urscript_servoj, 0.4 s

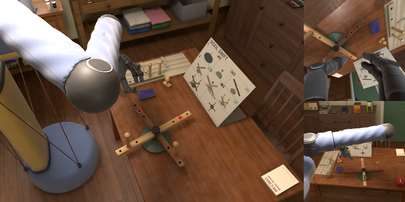R joints 87 65 -114 141 -70 -48 104, 540 -344 1058, 46 -8 -89, 50 85 18, 42, tips 0 -33 176, 15 32 178, -15 32 178. Torso joints 930. Base. Camera 339 -1143 1917, 21 61 -77, 95 -32 1
servoj([1.5250, 1.1283, -1.9871, 2.4663, -1.2167, -0.8461, 1.8217])
rq_move(185)
set_thumb([0.000, -0.033, 0.176])
set_index([0.015, 0.032, 0.178])
set_middle([-0.015, 0.032, 0.178])
set_torso([0.930])
set_base([0.000, 0.000, 0.0000])

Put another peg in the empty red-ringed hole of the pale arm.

servoj([1.4665, 0.9482, -1.9622, 2.3675, -1.1193, -0.8710, 1.8636])
set_base([0.000, 0.000, 0.0004])
